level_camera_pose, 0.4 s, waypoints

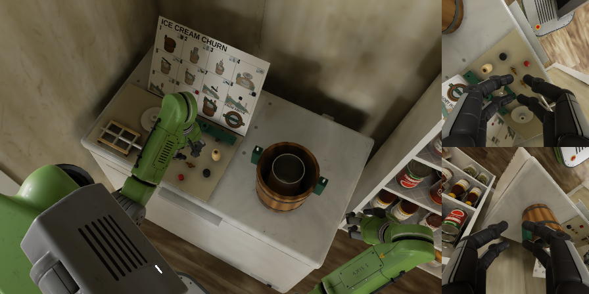R 374 1092 305, -9 89 45, -98 0 -20, 22, tips 18 -19 147, 18 19 147, -18 19 147, -18 -19 147. L -102 1182 554, 1 100 0, -91 1 -43, 14, tips 18 19 144, 18 -11 143, -18 -11 143, -18 11 143. Base. Camera 1370, 0 90 43, 100 0 0
R593773326491589545402500480022t500500500i500500500m500500500r500500500 L474796388501600500409501457014t500500500i500500500m500500500r500500500 B500500500

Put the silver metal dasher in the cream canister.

L454810396500600500437500423028t500503502i500489504m500489504r500511504
